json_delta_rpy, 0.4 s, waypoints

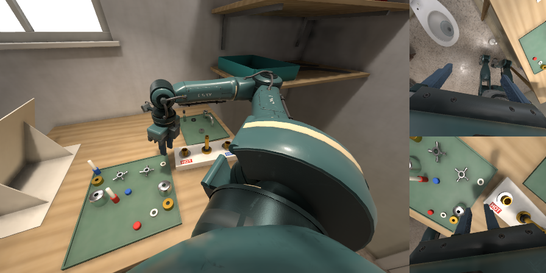R 372 -325 966, 14 1 -99, 13 -99 1, 28. L 307 281 1163, 0 0 -100, 0 -100 0, 110. Base. Head -61 38. Camera 72 -75 1305, 39 -69 -61, -87 -49 0

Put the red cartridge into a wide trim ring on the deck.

{"right": {"position": {"x": 64.3, "y": 133.9, "z": -14.2}, "rotation": {"roll": -0.7, "pitch": 5.3, "yaw": 15.9}}, "left": {"position": {"x": 0.1, "y": 0.1, "z": -0.2}, "rotation": {"roll": -0.1, "pitch": 0.0, "yaw": 0.0}}, "base": {"forward": 0.1, "left": 0.1, "turn_left": 0.0}}
